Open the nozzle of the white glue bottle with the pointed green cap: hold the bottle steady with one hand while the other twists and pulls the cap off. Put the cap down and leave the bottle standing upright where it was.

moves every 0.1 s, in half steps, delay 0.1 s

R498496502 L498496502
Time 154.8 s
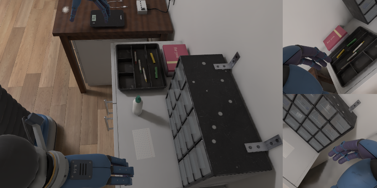C558 R482627270500600500599500510116t515473639i523611642m506611642r489611637e372653232 L456632421500600500401500489117t515527639i523389642m506389642r489389637e365644499

R502496508504502500500t500503501i500496500m500496500r500496500 L502498496500504498500t500497501i500504500m500504500r500504500
R509498514510504500500t500506502i500493500m500493500r500493500 L511500485498508498500t500494502i500507500m500507500r500507500
R519502525520508499500t500509502i500490500m500490500r500490500 L521504471498516496500t500491502i500510500m500510500r500510500
R527506531528512497500t500511501i500490500m500489500r500489500 L534506458496522494500t500490501i500511500m500511500r500511500
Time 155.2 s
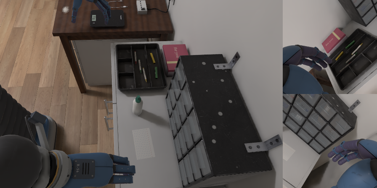C558 R484628273500600505600500508113t515477640i523605642m506606642r489606637e373653234 L458633418501600499400500493113t515522640i523394642m506394642r489394637e366644499

R528510539532516498500t500509503i500489500m500489500r500489500 L541506448496526492500t500491503i500511500m500511500r500511500
R528512541532516498500t500509501i500489500m500489500r500489500 L541506446496528492500t500491501i500511500m500511500r500511500
R524516543532516496500t500511501i500489500m500489500r500489500 L539506448494528492500t500488500i500511500m500511500r500511500
R520518543532516494500t500509501i500499500m500501500r500495500 L539506448494526492500t500487500i500511500m500511500r500511500
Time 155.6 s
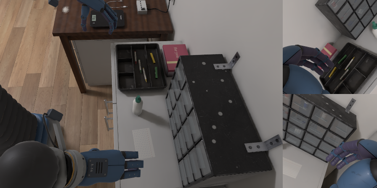C558 R490631282503596528600498497087t515490643i523591642m506592642r490592637e375659244 L467635407505600497401505513087t515510643i523408642m506408642r490408637e369645493

R516520545532518492500t500510503i500496500m500499500r500497500 L541506448494526492500t500496499i500511500m500511500r500511500
R512524545532518492500t500494501i500498500m500498500r500499500 L541506448496528492500t500497500i500511500m500511500r500511500
R508530546530518491500t500496497i500495500r500497500 L540506450496528492500t500497498i500511500m500511500r500511500
R506534548531518489500t500498496i500497500m500495500r500497500 L541506448494528492500t500493499i500511500m500511500r500511500
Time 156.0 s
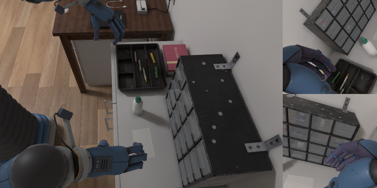C558 R494636292512586549599495484078t515494645i523587642m506588642r490588637e372669255 L476637396509599493406511532067t515504643i523422642m506422642r490422637e374646487

R500536550529518487500m500496500 L541510448494526492500t500494501i500511500m500511500r500511500
R496540550529518487500 L541510448494526492500t500492501i500505500m500505500r500505500
R490546552527518485500t500503500m500499500 L540508450496526492500t500490501i500505500m500505500r500505500
R485552553527518485500t500504501e432562573 L540508450496528492500t500489501i500503500m500504500r500503500
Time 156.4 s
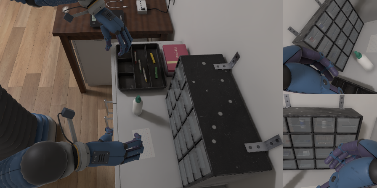C558 R495644303526572564595493470075t515494642i523584642m506584642r490585637e363682269 L486639384512598488415517549047t515495644i523434642m506433642r490433637e378645479

R483556555525518483500t500504501e420554542 L540510450494528492500t500489501
R481558555525518479500t500513503i500491499m500496499e413546514 L539514448494526492500t500499500m500501500
R477562555525516477500t500501500i500499500m500500499e409544514 L538514450494526490500t500488501i499508498m500504499
R477568557525516477500i500501500m500501500e411538512 L539516448496528492500t500499500i500501500m501500500
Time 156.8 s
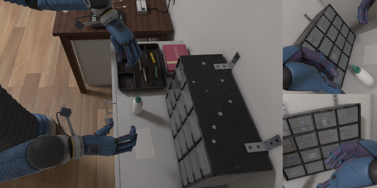C558 R493655314543555571589487456063t515503644i523580642m506582642r490585637e346693278 L495642373515597482427523565034t515486644i523437642m506437642r490436637e383644471

R483572561523514477500e422528504 L540518452496528492500t500496500m500499500
R489574566523514477500e434522505 L540520450494526492500t500494500i500501500m500501500
R499572566523512479500e453518522 L538526454496524492500t500498500i500498500m500499500
R509562565523510481500e473516555 L534526458496522494500
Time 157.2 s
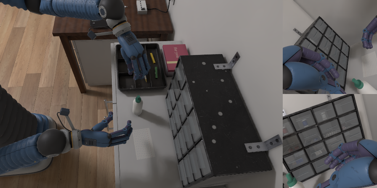C558 R491670327558534574581483444070t515498643i523583642m506584642r490585637e329700279 L504647362516596476443529577025t515478645i523440642m506438642r490436637e388642461

R517544553517506487500e493512570 L528520467498514496500
R518530541510504492500e505506560 L519516477
R513514525506504496500 L509510488
R506504510
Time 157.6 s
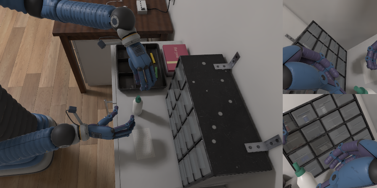C558 R494679337563521574577482439070t515498642i523584642m506584642r490585637e325703291 L510652355516595474450530581028t515479645i523437642m506437642r490436637e392640451

hold
hold
R498496500 L498496500
hold
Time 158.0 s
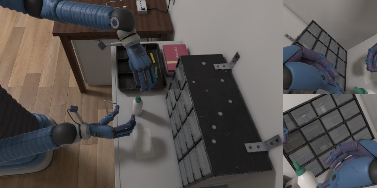C558 R495679337564521574577483438070t515498642i523584642m506584642r490585637e326703294 L510653355516595474450530581028t515479645i523437642m506437642r490436637e392640451

hold
R498494502 L496494504
R496492502 L496492504
R496492502
hold
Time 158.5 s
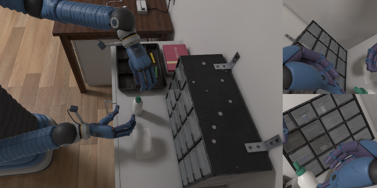C558 R495679338564521574577483438070t515498642i523584642m506584642r490585637e325703294 L510652355516595474450530581028t515479645i523437642m506437642r490436637e392640451

hold
R508504508 L496498500i500501500m500501500r500501500
R519512517 L496502498i500500501m499500500r500503500
R529518527 L494508496t500493500i500503499m500502499r500503500
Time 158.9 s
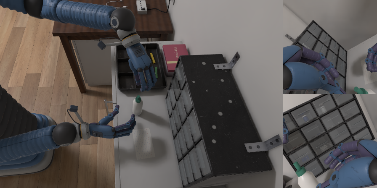C558 R495679338564521574577483438070t515498642i523584642m506584642r490585637e326703294 L510652355516595474450530581028t515479645i523437642m506437642r490436637e392640451

R534520534 L494512494498500498500t500499500i500501500m500501500r500501500
R536520540 L494514494t500498500i500502499r500501500
R536516540 L494512494t500489500i499507498m500504499
R530512539 L492510494500502500500t500500499i500500501m500501500
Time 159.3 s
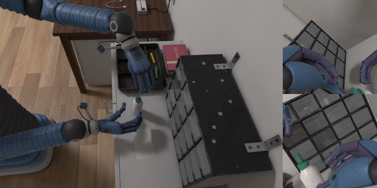C558 R503684344564521574577483438070t515498642i523584642m506584642r490585637e332701300 L509655353517595473450531581024t515477645i523439642m506438642r490438637e391642450

R522506537t500502500i500498500m500498500r500498500 L492510494t500497500i500501500m500501500
R511504529t500505501i500495500m500495500r500495500 L494508496t500507500i501497502
R505502520500500498500t500508501i500492500m500492500r500492500 L496504498
R502500510t500510501i500490500m500490500r500490500
